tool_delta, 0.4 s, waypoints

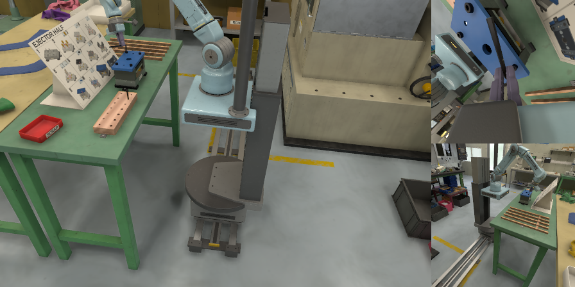R -420 613 1489, 25 89 -38, -72 44 54, 6. Base. Camera 1597, 3 63 78, 100 -4 0

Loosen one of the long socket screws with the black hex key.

R498501502500499499495 B500500500
